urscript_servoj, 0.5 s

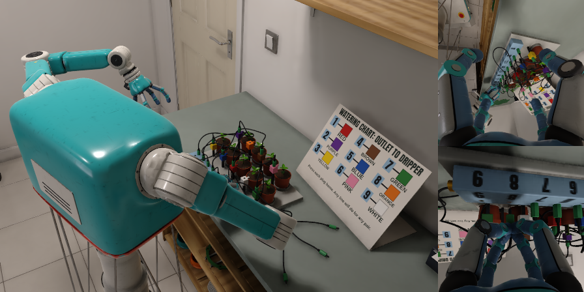R joints 38 32 -82 128 -12 -107 52, 373 -142 87, 79 -13 -60, 53 63 57, 0, tips 0 -5 118, 5 0 118, 0 9 121, -9 0 121. L joints 35 77 -30 126 93 -65 -84, 395 254 237, 22 -49 -84, 74 65 -18, 99, tips 0 56 123, 56 0 123, 0 -56 123, -56 0 124. Torso joints 525. Base. Camera -406 -787 1003, 60 54 -59, 67 -74 0
servoj([0.6674, 0.5632, -1.4236, 2.2258, -0.2135, -1.8710, 0.9062]) # right
rq_move(255) # right
set_thumb([0.000, -0.005, 0.118]) # right
set_index([0.005, 0.000, 0.118]) # right
set_middle([0.000, 0.009, 0.121]) # right
set_ring([-0.009, 0.000, 0.121]) # right
servoj([0.6067, 1.3457, -0.5270, 2.2076, 1.6169, -1.1362, -1.4724]) # left
rq_move(55) # left
set_thumb([0.000, 0.056, 0.123]) # left
set_index([0.056, 0.000, 0.123]) # left
set_middle([0.000, -0.056, 0.123]) # left
set_ring([-0.056, 0.000, 0.124]) # left
set_torso([0.525])
set_base([0.000, 0.000, 0.0000])

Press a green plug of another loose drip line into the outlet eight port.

servoj([0.6379, 0.5820, -1.4041, 2.2156, -0.1817, -1.8116, 0.9241]) # right
set_thumb([0.000, 0.007, 0.110]) # right
set_index([-0.014, 0.000, 0.104]) # right
set_middle([0.000, -0.015, 0.103]) # right
set_ring([0.015, 0.000, 0.102]) # right
servoj([0.6079, 1.3443, -0.5279, 2.2067, 1.6163, -1.1372, -1.4720]) # left
rq_move(54) # left
set_ring([-0.056, 0.000, 0.123]) # left
set_base([0.000, 0.000, 0.0001])
